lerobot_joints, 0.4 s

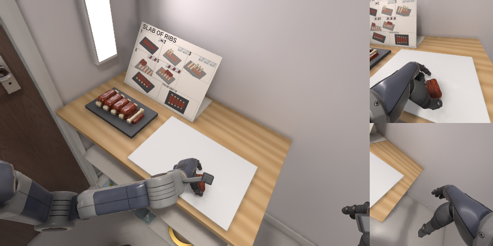R joints 76 71 -48 105 68 -98 12, 445 -391 261, 0 0 -100, 100 0 0, 96, tips 15 -12 123, 21 106 124, 4 106 125, -13 107 122, -28 104 102. L joints -25 17 -25 98 -27 -80 91, 474 -65 46, 29 -45 -85, -84 -54 0, 52, tips 15 -1 124, 15 -93 125, 6 -43 74, -10 -40 66, -21 -39 60. Torso joints 529. Base. Camera 155 -128 669, 59 29 -75, 56 -82 12
{"right_j1.pos": 75.9, "right_j2.pos": 70.6, "right_j3.pos": -47.7, "right_j4.pos": 105.3, "right_j5.pos": 67.6, "right_j6.pos": -98.5, "right_j7.pos": 12.0, "right_grip.pos": 100, "right_thumb_x.pos": 14.9, "right_thumb_y.pos": -12.0, "right_thumb_z.pos": 123.1, "right_index_x.pos": 21.1, "right_index_y.pos": 105.6, "right_index_z.pos": 124.2, "right_middle_x.pos": 4.0, "right_middle_y.pos": 106.3, "right_middle_z.pos": 125.3, "right_ring_x.pos": -12.5, "right_ring_y.pos": 106.7, "right_ring_z.pos": 121.6, "right_little_x.pos": -28.1, "right_little_y.pos": 104.4, "right_little_z.pos": 102.2, "left_j1.pos": -24.8, "left_j2.pos": 16.6, "left_j3.pos": -24.7, "left_j4.pos": 98.4, "left_j5.pos": -27.1, "left_j6.pos": -79.8, "left_j7.pos": 91.0, "left_grip.pos": 54, "left_thumb_x.pos": 14.9, "left_thumb_y.pos": -1.1, "left_thumb_z.pos": 124.3, "left_index_x.pos": 15.0, "left_index_y.pos": -92.5, "left_index_z.pos": 125.3, "left_middle_x.pos": 6.5, "left_middle_y.pos": -43.2, "left_middle_z.pos": 73.8, "left_ring_x.pos": -9.8, "left_ring_y.pos": -39.9, "left_ring_z.pos": 66.0, "left_little_x.pos": -21.4, "left_little_y.pos": -38.9, "left_little_z.pos": 59.8, "t1.pos": 528.7, "forward.pos": 0.0, "left.pos": 0.0, "turn_left.pos": 0.0}

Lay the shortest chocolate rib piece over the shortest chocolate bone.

{"right_j1.pos": 75.9, "right_j2.pos": 70.6, "right_j3.pos": -47.7, "right_j4.pos": 105.3, "right_j5.pos": 67.6, "right_j6.pos": -98.5, "right_j7.pos": 12.0, "right_grip.pos": 100, "right_thumb_x.pos": 14.9, "right_thumb_y.pos": -12.0, "right_thumb_z.pos": 123.1, "right_index_x.pos": 21.1, "right_index_y.pos": 105.6, "right_index_z.pos": 124.3, "right_middle_x.pos": 3.9, "right_middle_y.pos": 106.3, "right_middle_z.pos": 125.3, "right_ring_x.pos": -12.6, "right_ring_y.pos": 106.7, "right_ring_z.pos": 121.6, "right_little_x.pos": -28.1, "right_little_y.pos": 104.3, "right_little_z.pos": 102.2, "left_j1.pos": -24.5, "left_j2.pos": 14.8, "left_j3.pos": -24.7, "left_j4.pos": 96.5, "left_j5.pos": -28.0, "left_j6.pos": -76.5, "left_j7.pos": 92.4, "left_grip.pos": 54, "left_thumb_x.pos": 14.9, "left_thumb_y.pos": -1.2, "left_thumb_z.pos": 124.3, "left_index_x.pos": 15.0, "left_index_y.pos": -92.3, "left_index_z.pos": 125.3, "left_middle_x.pos": 6.5, "left_middle_y.pos": -43.9, "left_middle_z.pos": 73.3, "left_ring_x.pos": -9.8, "left_ring_y.pos": -39.8, "left_ring_z.pos": 66.0, "left_little_x.pos": -21.2, "left_little_y.pos": -39.0, "left_little_z.pos": 59.8, "t1.pos": 528.7, "forward.pos": 0.0, "left.pos": 0.2, "turn_left.pos": 0.0}
